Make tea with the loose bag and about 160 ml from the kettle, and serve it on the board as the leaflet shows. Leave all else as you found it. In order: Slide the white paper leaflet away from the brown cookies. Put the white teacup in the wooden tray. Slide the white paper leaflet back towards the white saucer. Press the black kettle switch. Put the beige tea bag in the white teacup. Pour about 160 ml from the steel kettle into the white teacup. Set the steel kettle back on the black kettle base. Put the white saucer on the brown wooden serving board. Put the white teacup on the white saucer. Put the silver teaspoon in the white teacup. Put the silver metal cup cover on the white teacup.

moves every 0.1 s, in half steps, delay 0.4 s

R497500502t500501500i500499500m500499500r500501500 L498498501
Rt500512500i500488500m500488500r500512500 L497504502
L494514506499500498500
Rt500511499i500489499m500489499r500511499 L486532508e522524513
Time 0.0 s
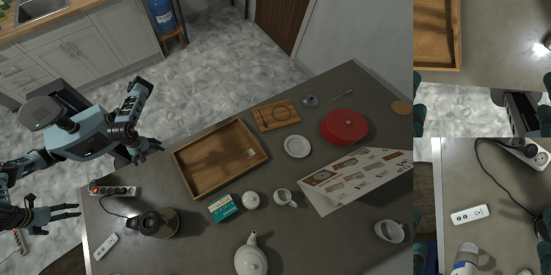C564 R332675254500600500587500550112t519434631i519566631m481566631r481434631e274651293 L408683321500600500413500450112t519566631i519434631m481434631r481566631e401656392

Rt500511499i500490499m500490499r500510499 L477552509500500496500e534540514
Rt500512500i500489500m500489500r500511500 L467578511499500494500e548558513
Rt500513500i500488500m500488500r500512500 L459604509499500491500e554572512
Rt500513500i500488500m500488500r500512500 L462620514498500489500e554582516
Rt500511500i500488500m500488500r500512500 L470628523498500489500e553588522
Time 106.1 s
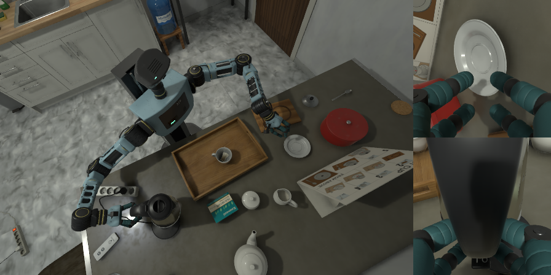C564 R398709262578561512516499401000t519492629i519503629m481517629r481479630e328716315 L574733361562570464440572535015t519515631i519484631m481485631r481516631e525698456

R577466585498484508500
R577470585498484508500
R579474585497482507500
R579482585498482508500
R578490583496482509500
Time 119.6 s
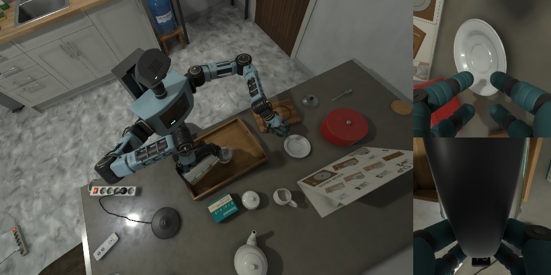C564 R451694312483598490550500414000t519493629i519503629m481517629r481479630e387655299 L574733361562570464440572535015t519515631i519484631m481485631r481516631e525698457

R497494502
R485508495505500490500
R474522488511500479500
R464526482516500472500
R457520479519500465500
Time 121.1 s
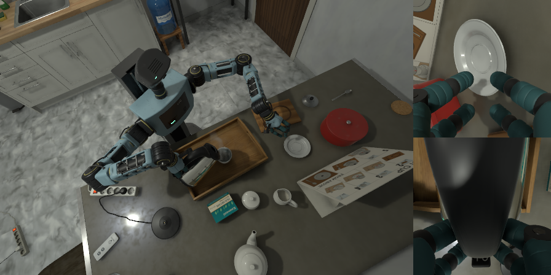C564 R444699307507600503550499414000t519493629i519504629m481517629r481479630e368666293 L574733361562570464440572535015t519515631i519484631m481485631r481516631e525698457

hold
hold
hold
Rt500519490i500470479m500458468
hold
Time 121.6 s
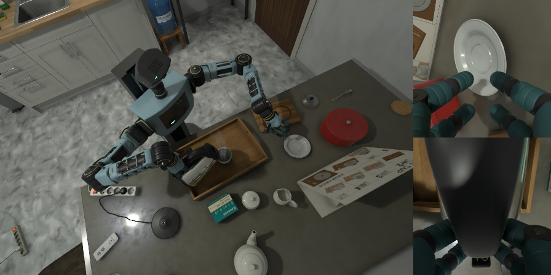C564 R444699307507600503550499414000t519493629i519504629m481517629r481479630e368666293 L574733361562570464440572535015t519515631i519484631m481485631r481516631e525698457

hold
hold
hold
hold
hold
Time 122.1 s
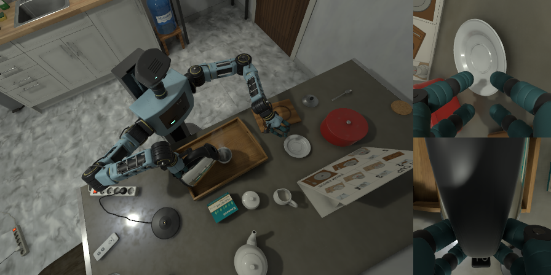C564 R444699307507600503550499414000t519493629i519504630m481517629r481479630e368666293 L574733361562570464440572535015t519515631i519484631m481485631r481516631e525698457

hold
R496494500503500493500
R493496500505500490500
R488498496510502485500
R482502494513502478500
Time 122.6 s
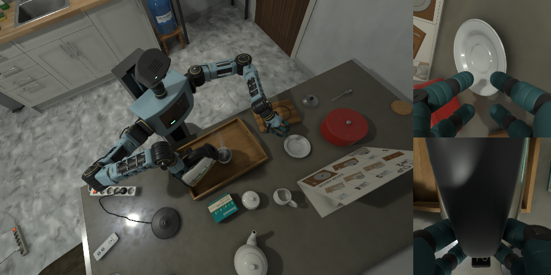C564 R444699307507600503550499414000t519493629i519504630m481517629r481479630e368666293 L574733361562570464440572535015t519515631i519484631m481485631r481516631e525698457

R478506490517502471500
R475512489520500464500
R474518488524500458500
R474520488525500457500
R473516486526504454500
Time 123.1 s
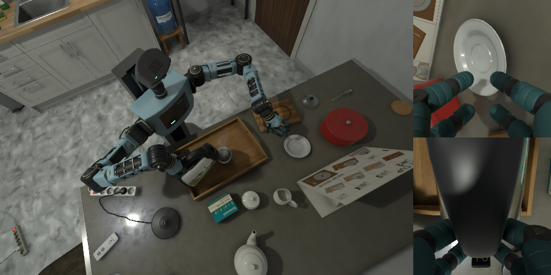C564 R442700306515599508550500413000t519493629i519504630m481517629r481479630e362671292 L574733361562570464440572535015t519515631i519484631m481485631r481516631e525698457

R471506483524506455500
R464494475524512458500
R455482464520514460500
R443472452518518464500
R433470440515520467500e455576541
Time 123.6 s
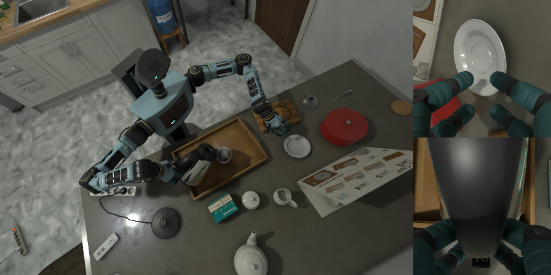C564 R438705304539589522549500413000t519492629i519504630m481517629r481479630e347688294 L574733361562570464440572535015t519515631i519484631m481485631r481516631e525698457

R423474430515522470500e462576542
R417482421513522471500e470574539
R414492419510520473500e474568539 Le502498496
R413500417508518474500e477562540
R413506417507518477500e482554536
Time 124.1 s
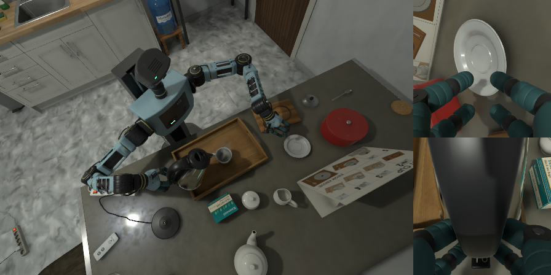C564 R427701293561575525537500407000t519492629i519504630m481517629r481479630e336703301 L574733361562570464440572535015t519515631i519484631m481485631r481516631e525697457

R413514417507518477500e486548534
R413520417507516477500e488542531
R413524417506516475500e490538530
R413530417506518475500e493538527
R415536421505518474500e496534524
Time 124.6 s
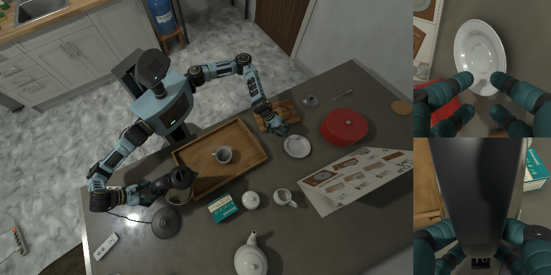C564 R413702278572566520527500404000t519492629i519504630m481517629r481479630e332714308 L574733361562570464440572535015t519515631i519484631m481485631r481516631e525697456

R419544423504520472500e497536525
R424552429504520472500e498536524
R432558438502522473500e500538528
R444562450502520473500e501540529
R457562463501518474500e503540528
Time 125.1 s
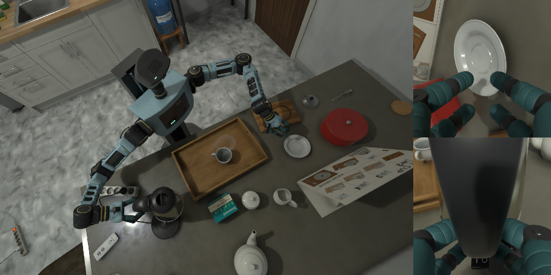C564 R396709260584553513515501401000t519492629i519504630m481517629r481479630e330721313 L574733361562570464440572535015t519515631i519484631m481485631r481516631e525697456

R470558474501514478500e505540527
R482548485500510484500
R490536495500508488500
R495524499
R497512502499502491500
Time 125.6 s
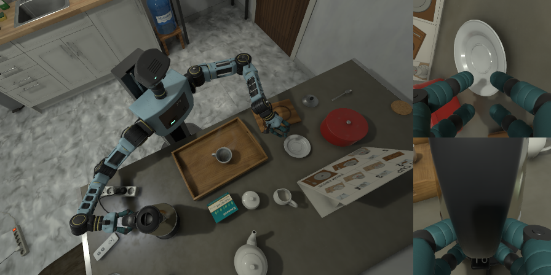C564 R387722250591542503503501400000t519492629i519504630m481517629r481479630e330728319 L574733361562570464440572535015t519515631i519484631m481485631r481516631e525697457

R498504504
hold
hold
hold
hold
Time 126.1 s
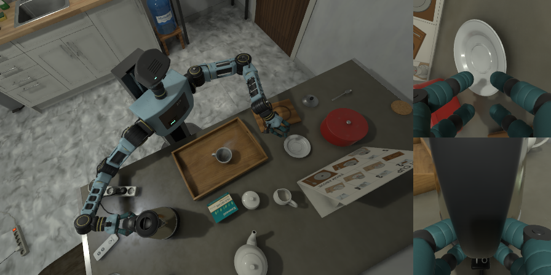C564 R386727249592540501500501400000t519492629i519504630m481517629r481479630e331731321 L574733361562570464440572535015t519515631i519484631m481485631r481516631e525697457

hold
R500492504
R501492506
Rt499520489i501469478
hold
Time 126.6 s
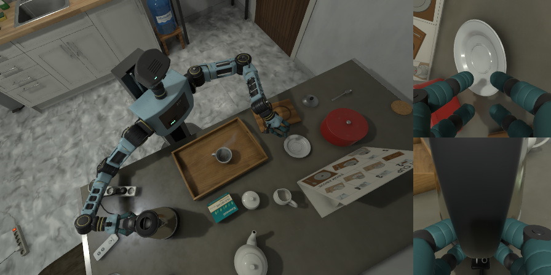C564 R386727249592540501501501400000t519492629i519504630m481517629r481479630e331731321 L574733361562570464440572535015t519515631i519484631m481485631r481516631e525697456

R499492505
hold
hold
R498496504
R499498503
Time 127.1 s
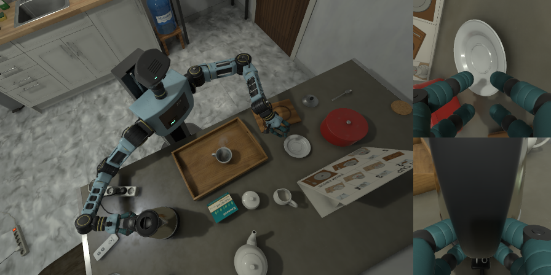C564 R386727250592540501501501400000t519492629i519504630m481517629r481479630e331731321 L574733361562570464440572535015t519515631i519484631m481485631r481516631e525697456

R499504503499500491500
R499508503498500489500
R500510504
R499510505497500490500
R499510505
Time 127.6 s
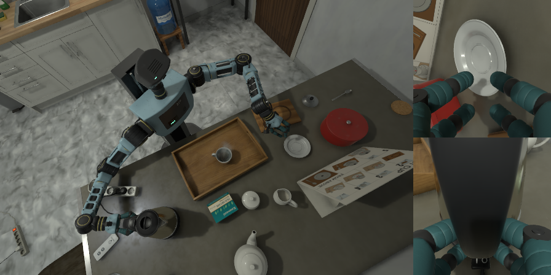C564 R386727250592540501501501400000t519492629i519504630m481517629r481479630e331731321 L574733361562570464440572535015t519515631i519484631m481485631r481516631e525697456

R498510504498500492500
R498510504499500491500
R499510503
R500506504499500491500
R500504504i501469477r501543470
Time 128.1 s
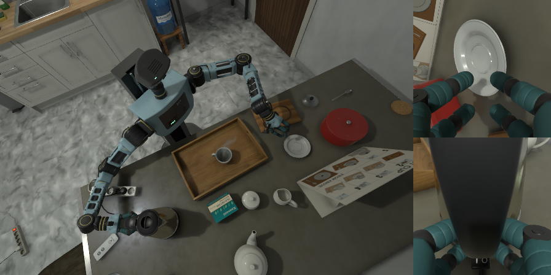C564 R386731250592538500501500400000t519492629i519504630m481517629r481479630e331733322 L574733361562570464440572535015t519515631i519484631m481485631r481516631e525697456

hold
hold
hold
R502500503500500500500t499516492i501476484m501466478r501535480 Lt500506500i500495500m500494500r500506500
Rt500505498i500491496m500487495r500513496
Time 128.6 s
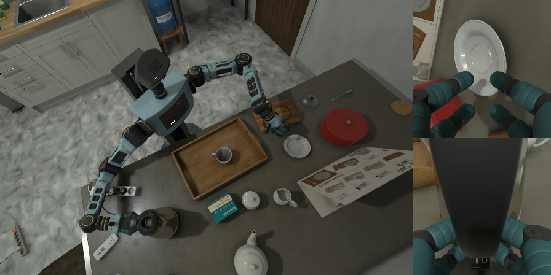C564 R386733250593537500500499400000t519492629i519504630m481517629r481479630e331733323 L574733361562570464440572535015t519515631i519484631m481485631r481516631e525697456

Rt500499500i500501500m500501500r500499500
Rt500497500i500503500m500503500r500497500 Lr500502500
Rt500496499i500504499m500504500r500495500
Rt500480500i500525499m500517501r500483501
Rt500478500i500529499m500518501r500485501
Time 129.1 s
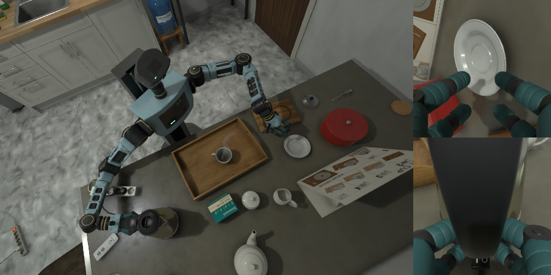C564 R386733250592538500500499400000t519490630i519506631m481519629r481477630e331733323 L574733361562570464440572535025t519521631i519480631m481479631r481521631e525697456

R499498503499500498500t500486501i500520500m500510501r500493501
R499498503t500496501i500506500m500500501r500502500
Rm500495501r500507500
hold
hold
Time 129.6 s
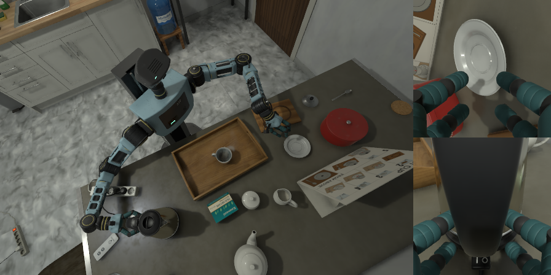C564 R386733250593537500501499400046t519469630i519531630m481535630r481463631e331734323 L574733361562570464440572535025t519521631i519479631m481479631r481521631e525697456

Rm500499500
hold
hold
hold
hold
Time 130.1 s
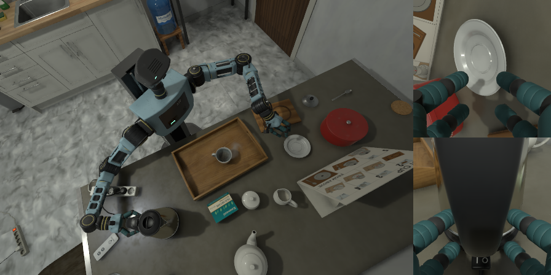C564 R386733250593537500500499400045t519469631i519531631m481530631r481470631e331734323 L574733361562570464440572535025t519521631i519479631m481479631r481521631e525697456

hold
hold
hold
hold
R497496502
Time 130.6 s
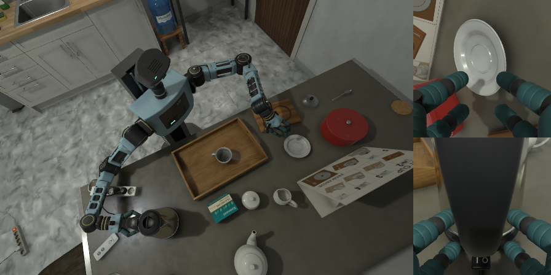C564 R386733250593537500500499400045t519470631i519531631m481530631r481470631e331734323 L574733361562570464440572535025t519521631i519479631m481479631r481521631e525697456

R494494501
R482490501
R471486501
R453480503
R439474504e497488495
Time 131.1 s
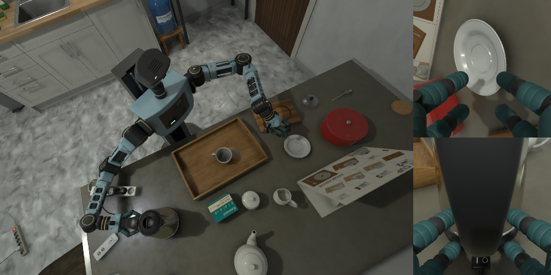C564 R386733250593537500500499400045t519470631i519531631m481530631r481470631e331734323 L574733361562570464440572535025t519521631i519479631m481479631r481521631e525697456

R434460503
R437444503e487468489
R451416504e480452486
R468388505e482444478
R487362506e490442468
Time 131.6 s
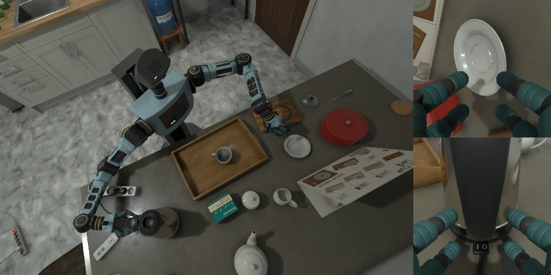C564 R376728250593536500500499400045t519470631i519531631m481530631r481470631e330732323 L574733361562570464440572535025t519521631i519479631m481479631r481521631e525697456

R501346509e499442459
R515342514e504444456
R528344523
R548362534
R566382547
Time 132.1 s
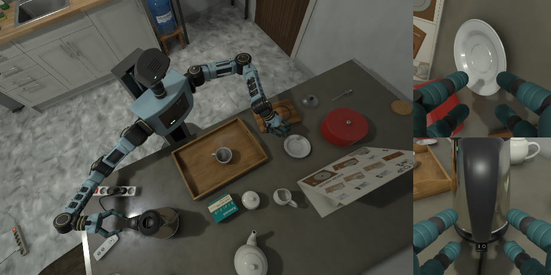C564 R371709250593537500500499400045t519470631i519531631m481530631r481470631e328722318 L574733361562570464440572535025t519521631i519479631m481479631r481521631e525697456

R580408555
R582430558
R570448551
R552462539
R532476525
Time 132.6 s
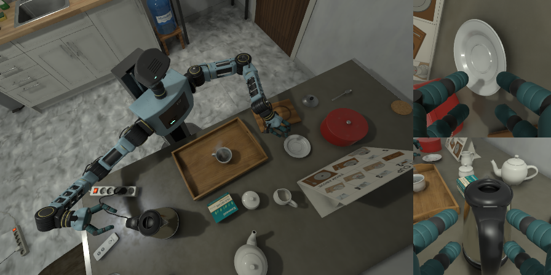C564 R380684256593537500500499400045t519470631i519531631m481530631r481470631e328714313 L574733361562570464440572535025t519521631i519479631m481479631r481521631e525697456

Re504502495
hold
hold
hold
hold
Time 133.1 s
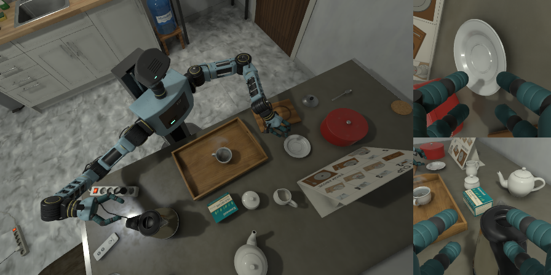C564 R389677263593537500500499400045t519470631i519531631m481530631r481470631e328714313 L574733361562570464440572535025t519521631i519479631m481479631r481521631e525697456

L500506500
L502514499
L504530495
L506544491500498500500
L508558490
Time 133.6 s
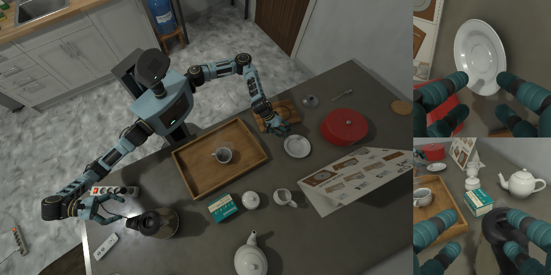C564 R390677263593537500500499400045t519470631i519531631m481530631r481470631e329714312 L574733361562570464440572535025t519521631i519479631m481479631r481521631e525697456

L510564489499498498500
L512562488
L513552487
L518538487
L521524485
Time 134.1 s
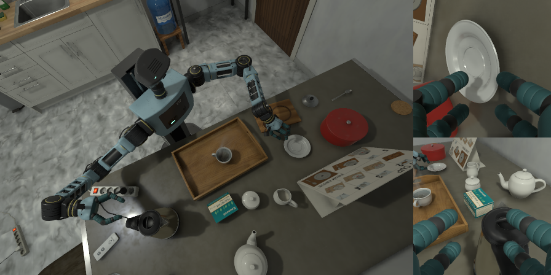C564 R390677263593537500500499400045t519470631i519531631m481530631r481470631e329714312 L575741359562570464439572535026t519521631i519479631m481479631r481521631e526700454

L524512486
L525504487
L520502490
L515500493
L510500497
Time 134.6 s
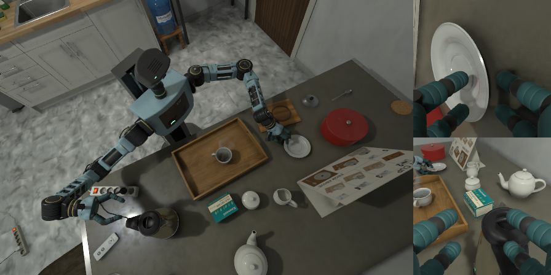C564 R390677263593537500500499400045t519470631i519531631m481530631r481470631e329714312 L579749356563569464440572535026t519521631i519479631m481479631r481521631e526703450

hold
hold
hold
hold
Lt500494500i500505500m500504500r500496500
